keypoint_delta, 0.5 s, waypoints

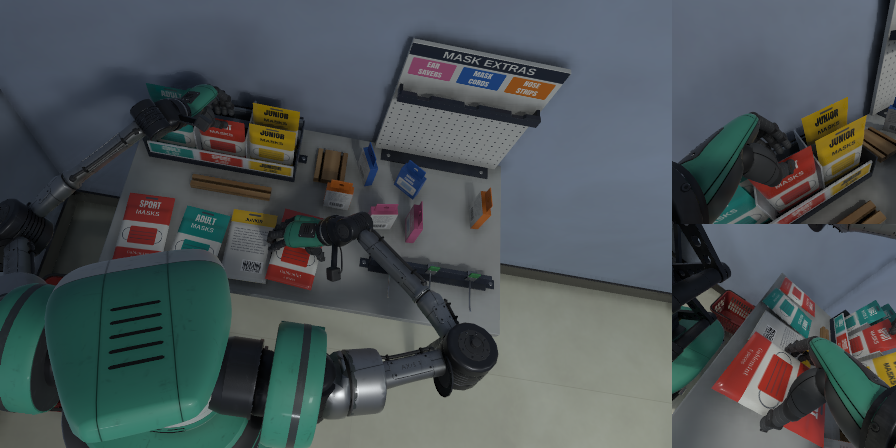R 60 1188 447, 0 100 3, -98 -1 20, 96, tips 15 -13 123, 21 108 123, 4 109 124, -13 108 121, -28 102 104. L -120 1055 716, 44 89 11, -25 24 -94, 17, tips 15 -32 124, 21 -64 125, 3 -63 125, -13 -61 122, -28 -66 109. Base. Camera 2043, 12 91 40, 99 -13 0

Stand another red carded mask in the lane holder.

R443471493510483582519483577t500513503i500491502m500498500r500496501l500500500 L501451498498502496500500504t500503500i500499500m501499501r500495500l500499500 B500500500
